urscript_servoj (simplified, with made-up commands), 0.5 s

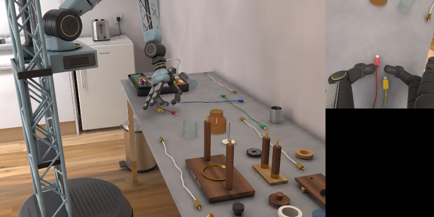R joints -20 53 -32 135 -127 8 -65, 479 -216 45, 1 -51 -86, -98 -17 9, 20, tips 0 -22 158, 30 125 157, 0 21 160, -30 125 157. Torso joints 570. Base. Camera -250 -1659 599, 41 85 -33, 90 -44 -3
servoj([-0.3445, 0.9235, -0.5539, 2.3588, -2.2086, 0.1331, -1.1346])
rq_move(222)
set_thumb([0.000, -0.022, 0.158])
set_index([0.030, 0.125, 0.157])
set_middle([0.000, 0.021, 0.160])
set_ring([-0.030, 0.125, 0.157])
set_torso([0.570])
set_base([0.000, 0.000, 0.0000])

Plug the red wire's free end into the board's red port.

servoj([-0.3169, 0.9608, -0.5009, 2.3361, -2.2052, 0.1677, -1.1167])
set_thumb([0.000, -0.023, 0.158])
set_base([0.000, 0.000, -0.0002])
